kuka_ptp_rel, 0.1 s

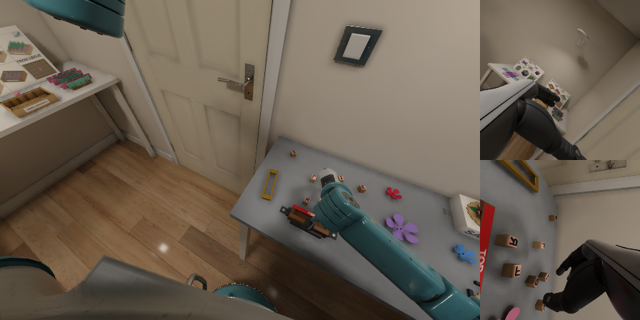R joints 33 29 -56 119 -17 -91 18, 491 -194 83, 33 -61 -73, 92 39 8, 23, tips 15 20 124, 15 73 126, 6 43 74. L joints -3 147 32 134 -115 106 28, 450 367 542, 93 35 -10, 35 -94 0, 96, tips 15 12 123, 21 -106 124, 4 -106 125. Torso joints 310. Base. Camera 141 20 560, 62 17 -77, 26 -96 0

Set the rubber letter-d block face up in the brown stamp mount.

R: PTP_REL {A1 -0.38, A2 -1.29, A3 3.10, A4 -0.52, A5 2.26, A6 -1.65, A7 2.20}
